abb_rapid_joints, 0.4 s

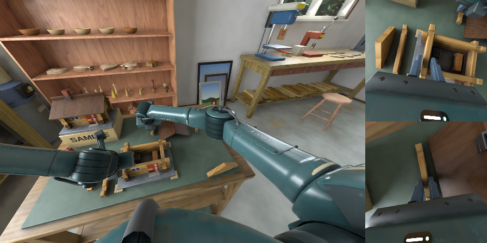R joints 76 -2 -90 50 -126 67 64, 642 21 30, 47 -3 -88, -7 -100 0, 14. L joints 102 37 -121 134 -135 74 108, 412 129 90, 57 0 -82, 0 -100 0, 23. Torso joints 363. Base. Camera 111 -21 500, 74 -19 -64, -25 -97 0
T_ROB_R: MoveAbsJ [76.2,-2.3,-90.4,49.6,-125.8,67.0,63.6], vmax, fine, tool0;
T_ROB_R: g_MoveTo 14.2;
T_ROB_L: MoveAbsJ [102.3,37.4,-120.8,134.1,-135.4,74.4,108.4], vmax, fine, tool0;
T_ROB_L: g_MoveTo 23.2;
Set_torso [362.8];
Set_base [0.0,0.0,0.0];

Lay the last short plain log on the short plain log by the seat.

T_ROB_R: MoveAbsJ [78.5,1.2,-89.7,57.4,-125.1,70.8,65.5], vmax, fine, tool0;
T_ROB_R: g_MoveTo 9.2;
T_ROB_L: MoveAbsJ [106.3,39.3,-119.8,135.4,-131.1,74.0,106.0], vmax, fine, tool0;
T_ROB_L: g_MoveTo 27.2;
Set_torso [360.4];
Set_base [0.0,0.1,0.0];
